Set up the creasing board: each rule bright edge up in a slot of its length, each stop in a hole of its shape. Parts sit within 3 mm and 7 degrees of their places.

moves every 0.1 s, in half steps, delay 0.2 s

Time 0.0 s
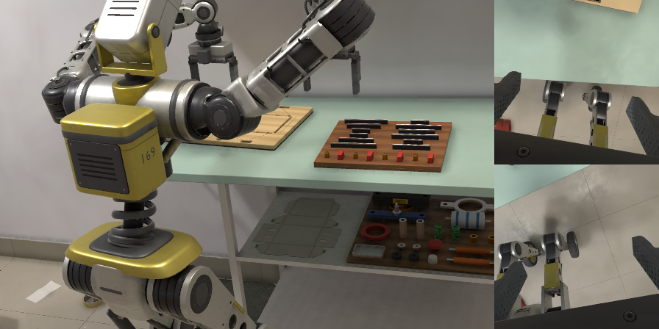C525 R529641640500600500588500452110e532581568 L457655709500600500588500452110e386611709

hold
R491486497
R475464492
R466450488
R464448488
R473462491
R489482496
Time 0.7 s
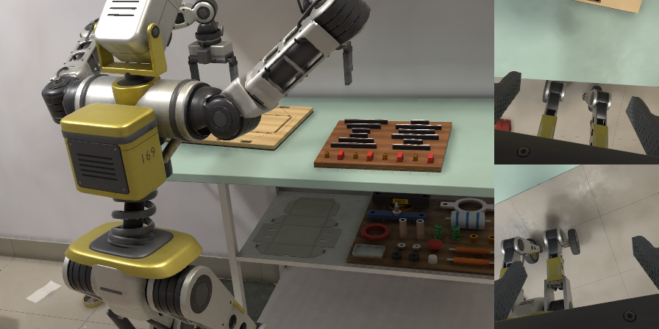C525 R523631638500600500588500452110e529578566 L457655709500600500588500452110e386611709

hold
hold
hold
L497506503500502500500
L484530509500508500500
L460568518500516500500
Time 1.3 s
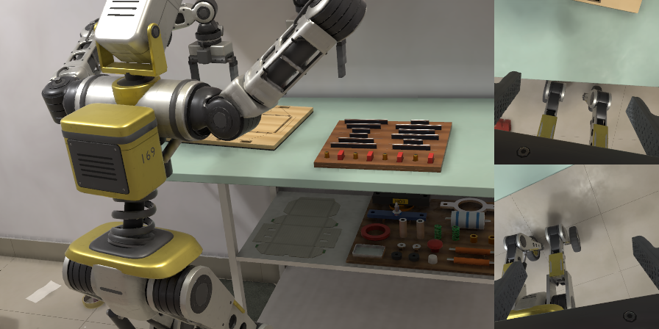C525 R521629638500600500588500452110e528577566 L457655709500600500588500452110e386611709

L438598521500524500500
L427610515500528500500
L431600504500528500500
L448570497500520500500e450544498
L473534497500510500500
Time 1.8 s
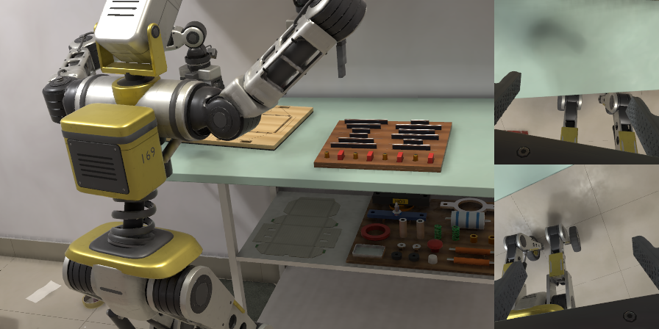C525 R521629638500600500588500452110e528577566 L444677713500600500577500436110e370624711

hold
hold
hold
hold
B500500499
B502500493
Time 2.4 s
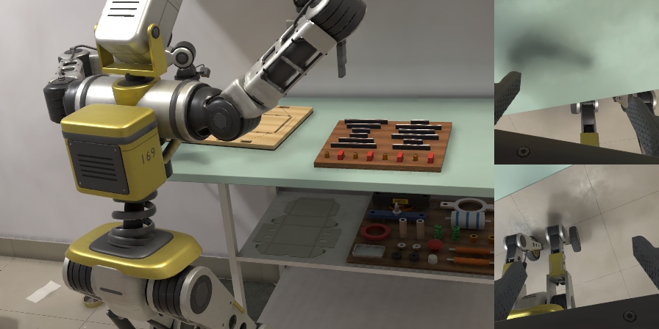C525 R521629638500600500588500452110e528577566 L438683713500600500572500431110e366627711

B504500483
B507500472
L503500499 B509500461
R501500498 B512499451
B514499442
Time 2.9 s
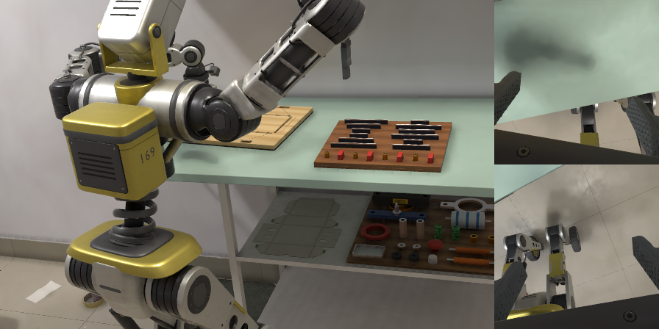C525 R525629632500600500584500445110e526577560 L449683713500600500567500425110e377627717

B516499435
L502500501 B517499429
B517499424
R501500498 B518499422
B519499421
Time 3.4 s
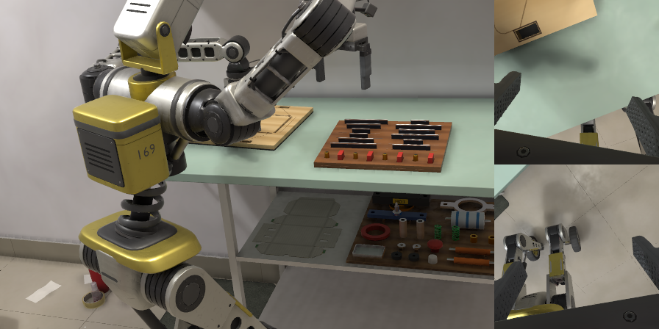C525 R535629612500600500567500426110e518578541 L481683710500600500546500411110e412627731

B519498422
B518498424
B517499428
B515499434
B513499442
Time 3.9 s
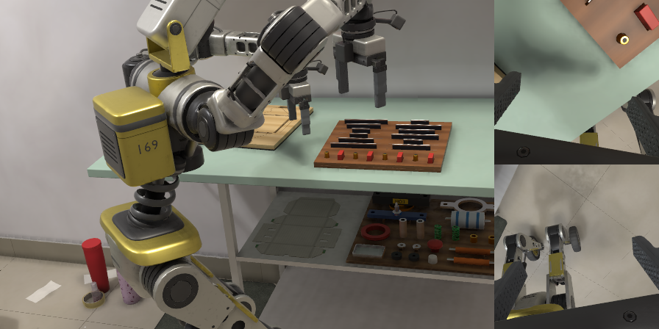C525 R540629586500600500544500410110e503578523 L516683695500600500519500402110e456627735

R500500500 B512499450
L498500499 B510500460
R501500503 B507500470
B504500481
L499500502
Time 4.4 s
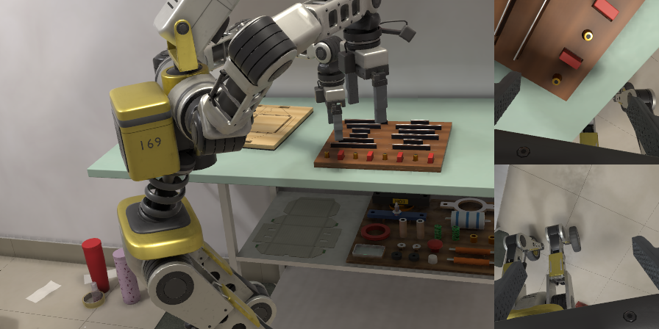C525 R539629570500600500527500404110e492578515 L535683682500600500501500400110e483627732

R499500502 L499500504
hold
hold
L501500498
hold
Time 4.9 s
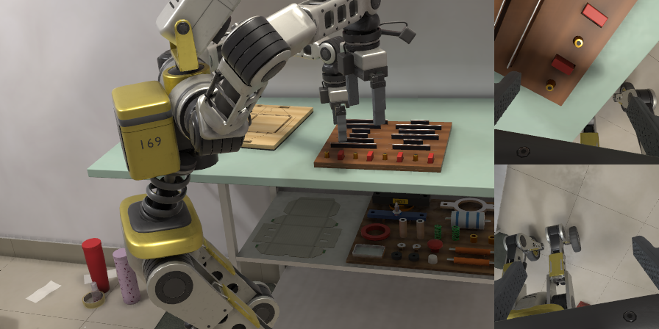C525 R539629569500600500526500403110e492577515 L536683681500600500500500400110e484627732

hold
L502502507500504500460
L503506516500508500460
L506514532500516500460
L511520544500522500500
L515528556500524500460
L515536560500526500460
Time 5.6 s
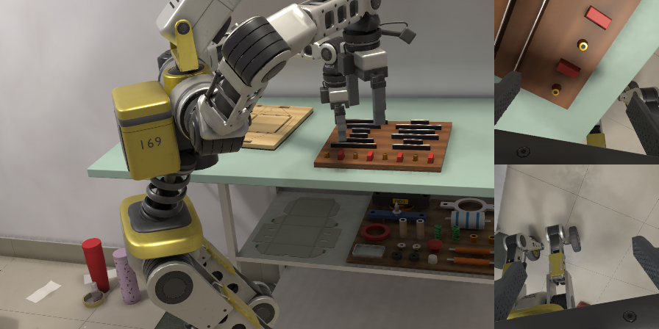C525 R539629569500600500526500403110e492577515 L537685686500600500491500400093e482629733

L513540555500526500460
L512538546500524500487
L508530532500518500500
L504524518501510498500
L501514509
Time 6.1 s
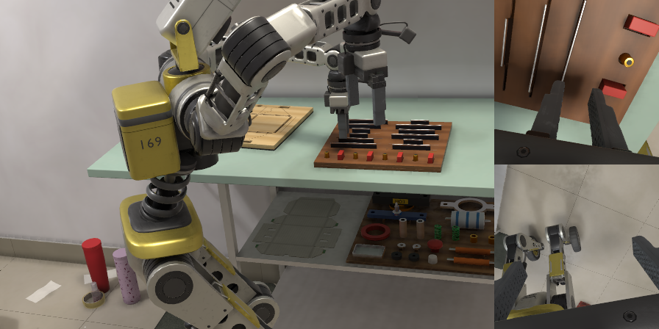C525 R539629569500600500526500403110e492577515 L540695700500600500469500405027e478633736

hold
hold
hold
hold
L500508500
L500516500
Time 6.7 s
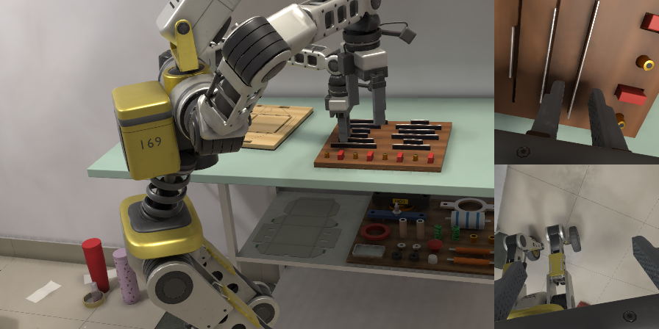C525 R539629569500600500526500403110e492577515 L541697702500600500467500406027e477633736

L498522499
L500520500
L500514500
L500508500500502500474
L500504500
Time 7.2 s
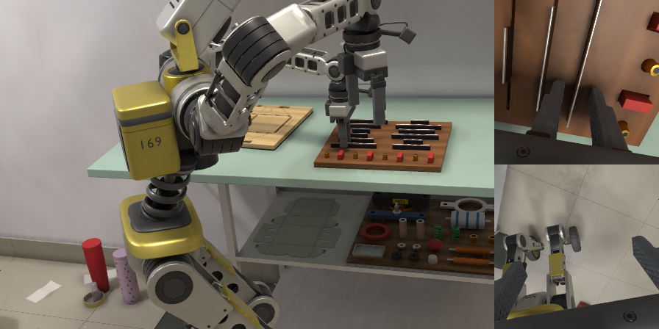C525 R539629569500600500526500403110e492577515 L541702702500600500467500406027e478635735

hold
hold
hold
L501492498
L501482498
L501474498500500500500
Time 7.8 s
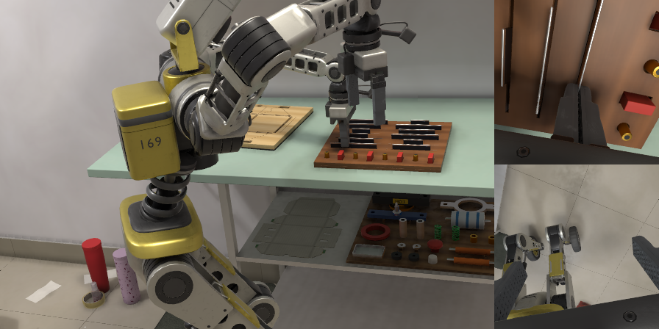C525 R539629569500600500526500403110e492577515 L541702702500600500466500406001e478635735

L497470501500498500500e499484502
L490472511500492500500e489480509
L478474520499484502500
L457480540499468502500
L438482557500456500500
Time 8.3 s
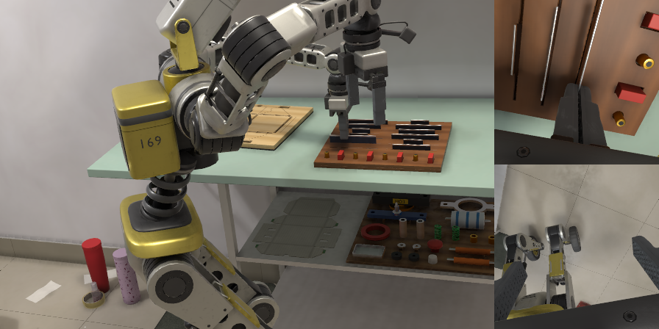C525 R539629569500600500526500403110e492577515 L539695703500600500470500405001e475631737

L420488574500450500500
L411494582500450500500
L407498587500450500500
L407500587500448500500
L408500585500448500500
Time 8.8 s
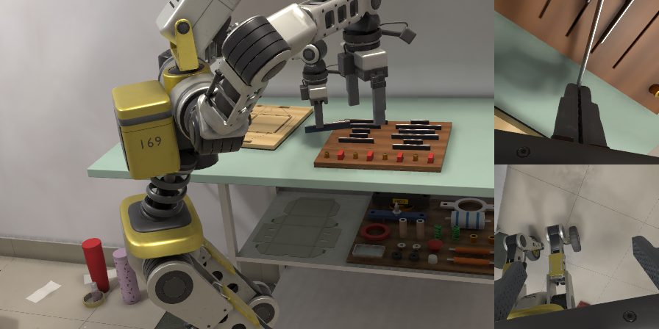C525 R539629569500600500526500403110e492577515 L520692721500600500511500401001e449630746

L406500584499450502500
L405500586499450502500
L407500587500450500500
L407502587502450501500e412492479
L410506584501450503500e425496479
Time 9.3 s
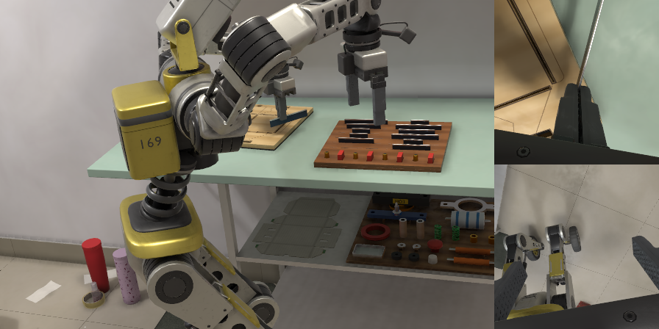C525 R539629569500600500526500403110e492577515 L494692744500600499556499417001e420627745

L421508572500450500500e441498480
L436510558500454500500e458496481
L456510542500466500500e474498489
L475510525500478500500
L490512511502490501500
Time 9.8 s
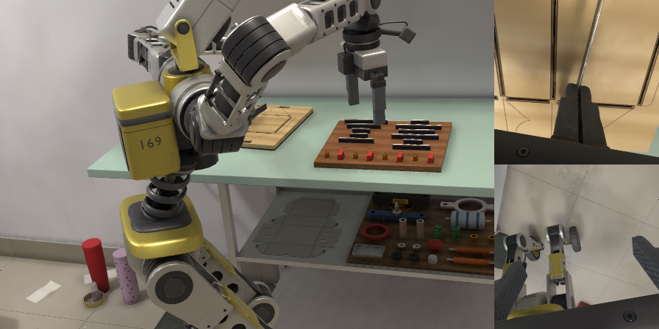C525 R539629569500600500526500403110e492577515 L473694763500600499586500450001e406626739

L495514503
hold
L500502500
hold
hold
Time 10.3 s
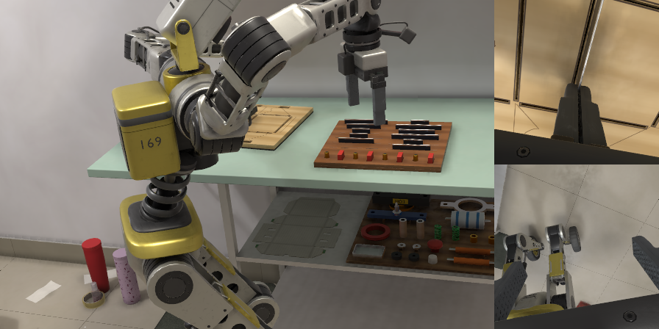C525 R539629569500600500526500403110e492577515 L471697765500600500590500456001e405626739

L499506502
L499514504
L499518502
L500518500
L500518500
L500518500
